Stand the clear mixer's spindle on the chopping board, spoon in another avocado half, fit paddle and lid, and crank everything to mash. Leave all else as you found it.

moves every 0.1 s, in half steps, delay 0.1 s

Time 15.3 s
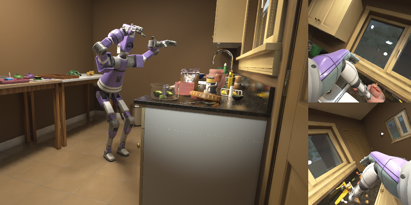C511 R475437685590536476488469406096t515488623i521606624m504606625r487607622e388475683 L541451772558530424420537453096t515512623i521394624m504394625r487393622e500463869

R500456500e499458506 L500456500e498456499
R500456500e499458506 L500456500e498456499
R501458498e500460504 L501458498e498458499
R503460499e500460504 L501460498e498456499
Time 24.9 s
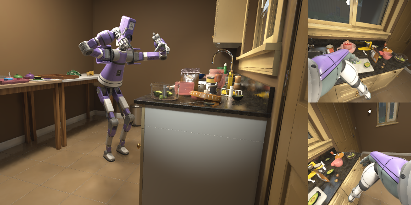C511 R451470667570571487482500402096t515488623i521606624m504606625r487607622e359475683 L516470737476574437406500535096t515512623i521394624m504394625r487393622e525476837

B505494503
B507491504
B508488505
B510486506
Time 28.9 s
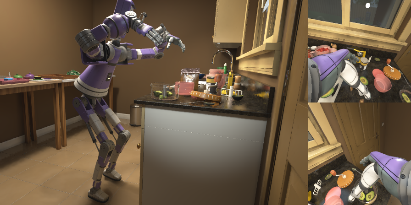C511 R506470539569571515521500402096t515488623i521606624m504606625r487607622e414475518 L539470628502574433400500496096t515512623i521394624m504394625r487393622e508476724

B518476511
B516479510
B514481508
B512483507
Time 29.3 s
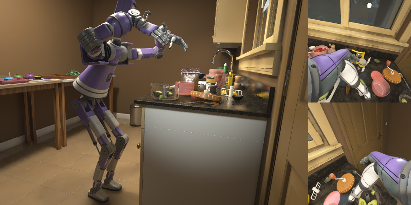C511 R513471528569571517524500403096t515488623i521606624m504606625r487607622e421475507 L543470620505574433400500493096t515512623i521394624m504394625r487393622e508476715

B510485506
B509488506
B507491504
B505494503
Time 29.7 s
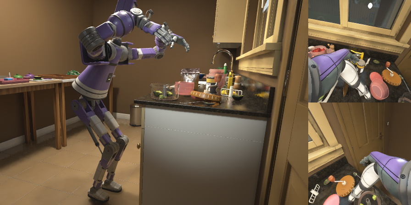C511 R516470523569570518526500403096t515488623i521606624m504606625r487607622e425475499 L544470615506574433400500491096t515512623i521394624m504394625r487393622e509476709

B503496502
hold
hold
hold
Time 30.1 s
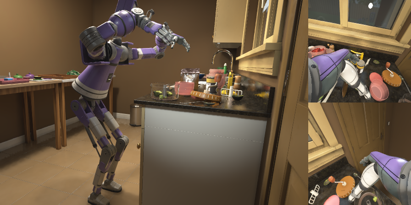C511 R517470522568571519526500404096t515488623i521606624m504606625r487607622e427475497 L545470614506574433400500491096t515512623i521394624m504394625r487393622e509476708

hold
Lr500501500
Li501500500m501500500r500518501
Li502500500r501548490
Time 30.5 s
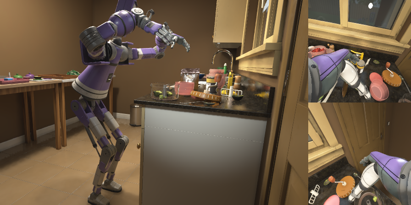C511 R517470523568571519526500404096t515488623i521606624m504606625r487607622e427475497 L545470614506574433400500491096t515512623i521394624m504394625r487394622e509476708

Lm502500500r502563461
Li502500500r502545449
Lr502518456
Lr501502479
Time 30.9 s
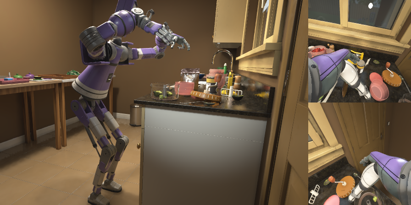C511 R517470523568571519526500404096t515488623i521606624m504606625r487607622e427475497 L545470614506574433400500491096t515512623i523394624m506394625r489459579e509476708

hold
R501500498t500502501i500498501m500498500r500498500 L499500497t500498501i500505501m500502500
R501506487498504503500t500507501i500493501m500492500r500492500 L495504485500506500500t500493501i500511501m500508500r500500499
R504512470495508509500t500511501i500489501m500488500r500488500 L489508471501512498500t500489501i500514501m500512500
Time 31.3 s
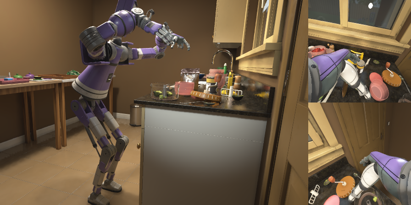C511 R517470522568571518526500404096t515489623i521605625m504605625r488605622e427475497 L545470614506574433400500491096t515511623i524398625m506395625r490460567e509476708

R509522449491516516500t500512501i500487500m500488500r500488500 L481516445503520499500t500488501i500512500m500512500
R513528431488520521500t500512500i500489500m500488500r500488500 L475520423503528499500t500488500i500511500m500512500
R513532422485524526500t500512500i500488500m500488500r500488500 L470524408503534499500t500488500i500511500m500512500
R514532420485524526500t500512500i500488500m500488500r500488500 L469524403502536497500t500488500i500511500m500512500e529508443
